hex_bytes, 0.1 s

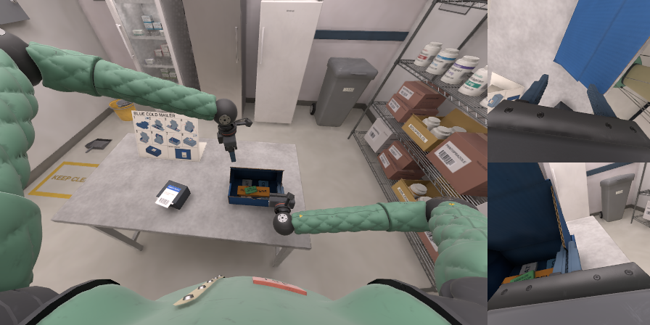R 179 689 446, 9 17 98, 100 0 -9, 2. L -51 512 505, 7 99 7, 15 6 -99, 75. Base. Head 0 49. Camera 813, 0 76 65, 100 0 0

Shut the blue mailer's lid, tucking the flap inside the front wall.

8008067FF800800800FDB8B580F8117A479C8F650B800800800800800
